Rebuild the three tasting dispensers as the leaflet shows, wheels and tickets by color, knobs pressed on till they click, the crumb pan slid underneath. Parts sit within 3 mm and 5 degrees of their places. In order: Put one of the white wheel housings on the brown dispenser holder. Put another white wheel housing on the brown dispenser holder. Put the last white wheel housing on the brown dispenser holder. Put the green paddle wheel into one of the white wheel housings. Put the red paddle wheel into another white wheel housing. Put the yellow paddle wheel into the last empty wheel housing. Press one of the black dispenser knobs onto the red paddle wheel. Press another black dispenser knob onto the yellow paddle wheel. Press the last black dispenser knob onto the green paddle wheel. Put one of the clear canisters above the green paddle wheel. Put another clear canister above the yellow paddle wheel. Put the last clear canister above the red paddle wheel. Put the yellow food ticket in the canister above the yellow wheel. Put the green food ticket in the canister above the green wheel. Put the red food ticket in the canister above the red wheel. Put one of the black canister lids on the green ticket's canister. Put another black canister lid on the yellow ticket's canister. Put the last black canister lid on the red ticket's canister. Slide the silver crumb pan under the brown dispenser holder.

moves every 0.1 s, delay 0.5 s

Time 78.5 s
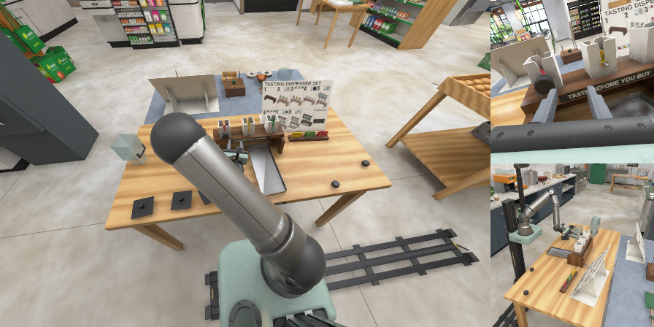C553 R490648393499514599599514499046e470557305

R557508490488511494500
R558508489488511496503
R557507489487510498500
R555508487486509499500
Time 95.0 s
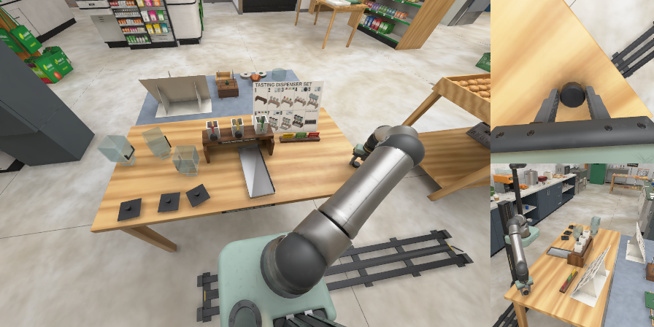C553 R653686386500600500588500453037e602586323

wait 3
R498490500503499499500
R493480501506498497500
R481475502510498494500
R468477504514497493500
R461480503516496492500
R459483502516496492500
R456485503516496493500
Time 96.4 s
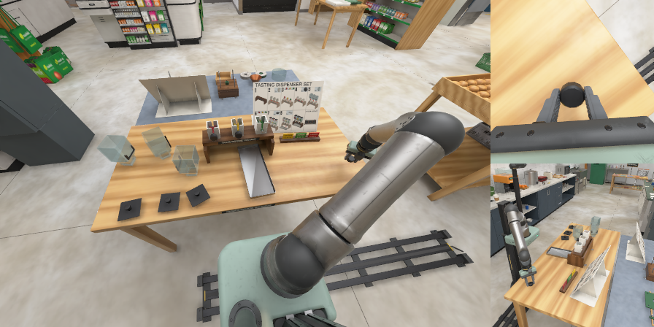C553 R638674387512596525591499458037e595563314

R449488503518495495500
R447487504518494496500
R445487504517494498500
R445488504517494499500
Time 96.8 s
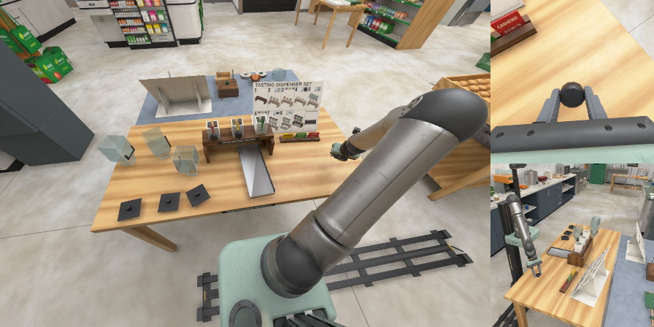C553 R617667388520585549593499464037e583548308

R445488504517493500500
R445488504517493501500
R444488504517493503500
R444488504517492504500
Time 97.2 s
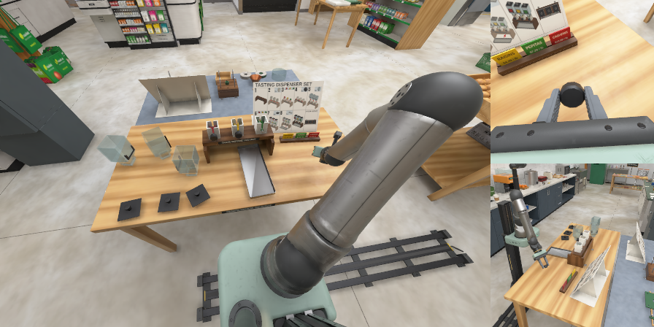C553 R594661390520567571596502471037e574541308

R444488504517491504500
R445489505517491505500
R445489507517491506500
R447489508517491506500
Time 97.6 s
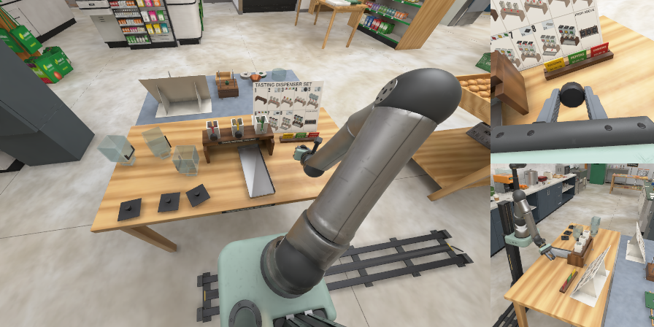C553 R572657391513549586598508481037e570542312

R451490509516492505500
R462492512513494504500
R475495512509496503500
R488497507505497502500
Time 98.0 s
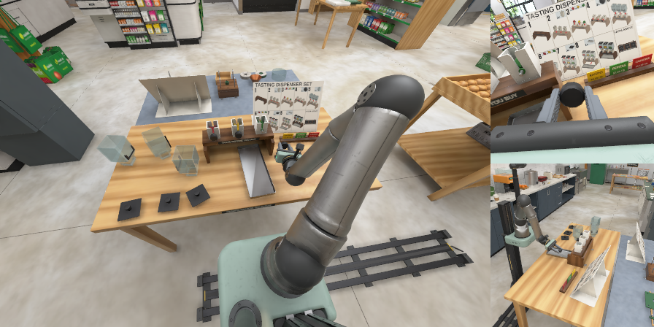C553 R548651392499527596598517496037e569549322

hold
hold
hold
R498501511
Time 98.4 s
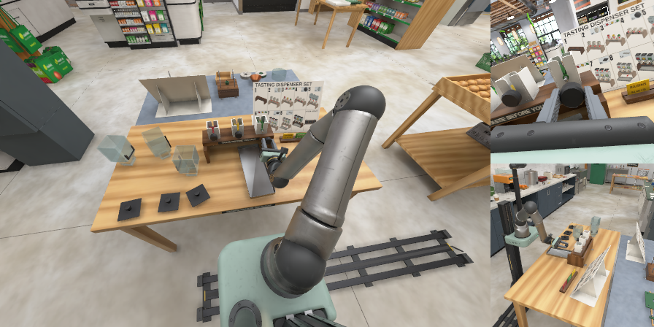C553 R526647397486502599596524513037e566560334

R497501521499500500500
R496501523
R497500521
R497500518
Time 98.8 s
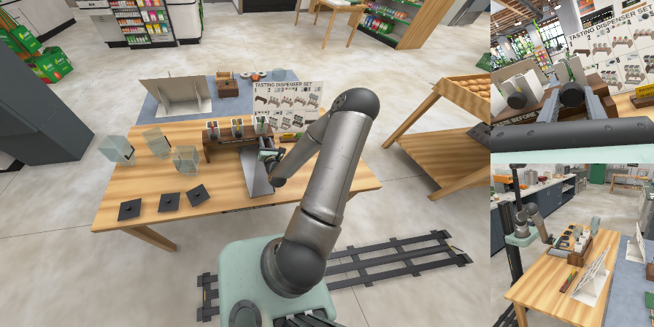C553 R524646398484499599596525515037e566562336

R497500516
R498500513
R499500510
R499500507
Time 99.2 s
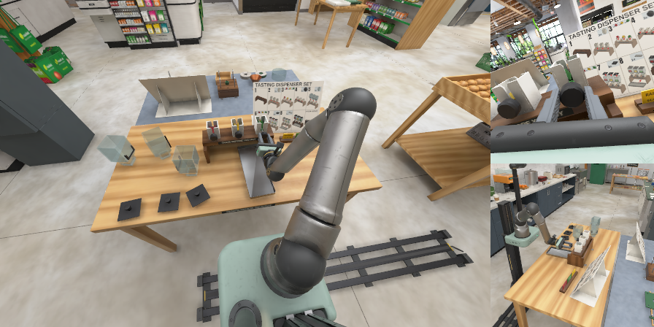C553 R523646405484500599596525515037e564563337

hold
hold
R500501502
R501501498e504501499
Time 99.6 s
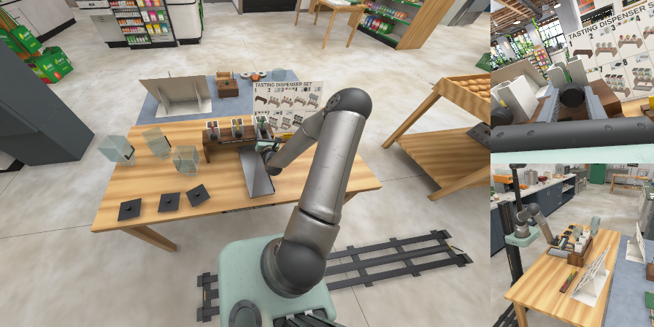C553 R521646412484500599596525515037e563564338

R501501496
R501500495
hold
R500500498
hold
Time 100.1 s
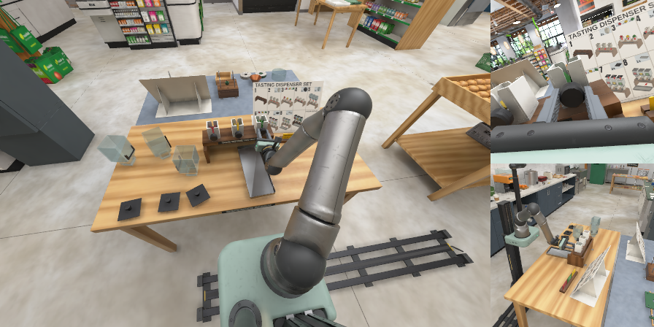C553 R521646412484500599596525515037e563563338

hold
R500500502
R499500504500500500510
R499500504
